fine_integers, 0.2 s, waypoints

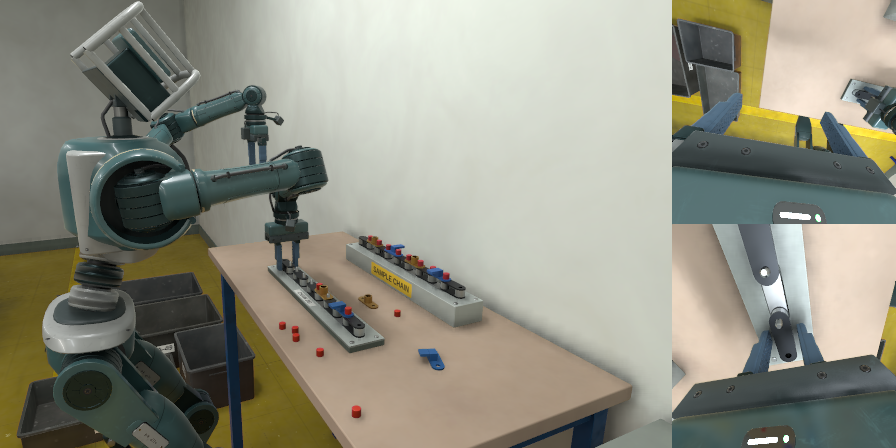R 412 71 882, 0 0 -100, -100 -2 0, 36. L 421 365 1129, 0 0 -100, 0 -100 0, 110. Base. Camera 2 -1126 1316, 41 88 -25, 91 -42 0
41243,7129,88205,22358,-22023,-47,3575,42126,36462,112940,31403,23,-3,11000,0,0,0

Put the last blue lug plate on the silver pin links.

41243,7129,89205,22382,-22031,70,3575,42107,36412,112997,31400,18,2,11000,-34,-32,3
